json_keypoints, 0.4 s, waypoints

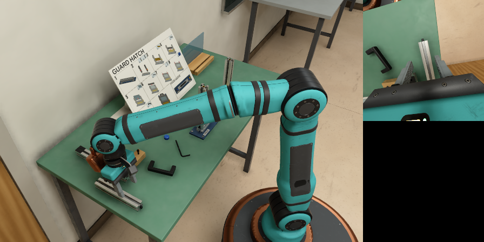R 525 404 87, -18 -2 -98, -6 100 -1, 56. Camera 17 824 977, 41 -60 -68, -82 -57 0
{"arm": {"points": [546.1, 406.4, 205.3, 527.2, 366.0, 87.6, 522.5, 441.8, 86.8]}}

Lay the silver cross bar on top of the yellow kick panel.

{"arm": {"points": [544.7, 411.2, 144.1, 525.7, 371.9, 26.1, 521.4, 447.7, 25.9]}}
